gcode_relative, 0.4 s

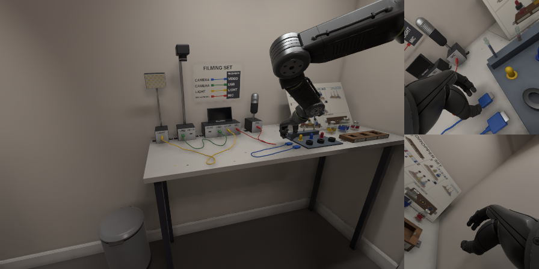R 462 -213 965, 72 -5 -69, 69 11 71, 30, tips 12 18 104, 20 61 105, 5 61 105, -8 33 56, -18 33 50. L 401 373 860, 0 0 -100, -86 -51 0, 26, tips 13 -21 104, 20 -59 105, 5 -59 105, -8 -34 55, -18 -33 50. Base. Camera -417 675 1164, 93 14 -33, 13 -99 -4

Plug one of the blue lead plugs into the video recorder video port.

T2 G91 G1 X0.6 Y0.2 Z-19.1 A-0.2 B-0.1 C0.0 S26.7
T2 M100 (thumb) 0.1 2.3 1.3
T2 M100 (index) 0.0 -0.9 1.1
T2 M100 (middle) 0.0 -0.4 1.0
